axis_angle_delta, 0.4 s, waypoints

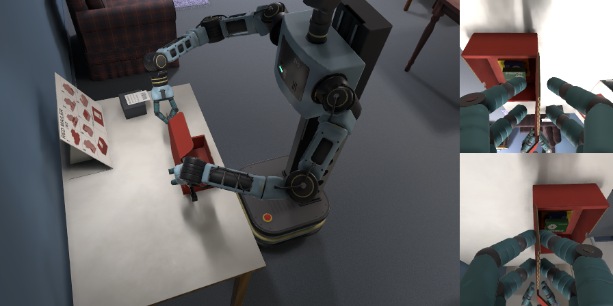R 532 -137 815, 0 55 -84, -100 4 3, 0, tips 19 -5 131, 19 7 131, -19 7 130, -19 -6 130. L 538 135 816, 1 -54 -84, 100 -2 2, 21, tips 18 19 131, 19 -19 131, -19 -19 131, -19 19 131. Base. Camera 675 832 1839, -24 -57 -79, -94 33 5

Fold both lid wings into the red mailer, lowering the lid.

right position: 0.0 0.0 0.0; rotation: 0.87 0.15 -0.47 0.1; gripper: 0.0; thumb: 0.0 1.4 -0.7; index: 0.0 -2.3 -1.3; middle: 0.0 -2.1 -1.2; ring: 0.0 1.6 -0.9
left position: 0.0 0.0 0.0; rotation: -0.11 0.99 0.05 0.1; gripper: 0.7; thumb: 0.0 -0.7 0.0; index: 0.0 0.8 0.0; middle: 0.0 1.0 0.0; ring: 0.0 -0.8 0.0
base: 0.0 0.0 0.0
